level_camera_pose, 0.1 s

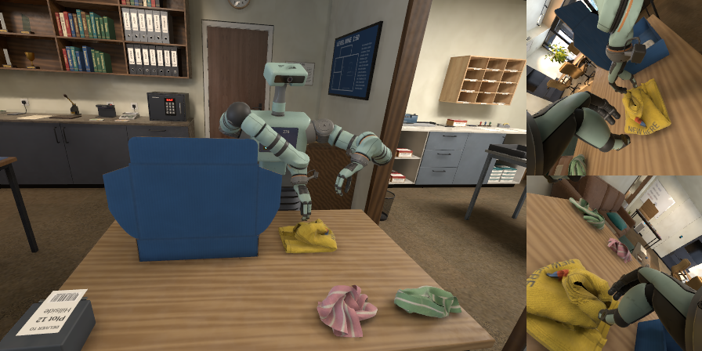R 174 460 834, 1 100 1, 12 1 -99, 27, tips 13 19 105, 18 59 105, 4 59 105. L 321 373 876, 0 100 0, 79 0 61, 29, tips 12 -19 105, 18 -60 105, 3 -60 105. Base. Camera 566, 2 35 94, 100 -5 0
R544615458501600501512501401027t500500500i500500500m500500500 L580593469500600500579500561029t500500500i500500500m500500500 B500500500

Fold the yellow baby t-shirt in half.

R543616458501600501512501401027 L580593469500600500579500561028t500501500i500499500m500499500
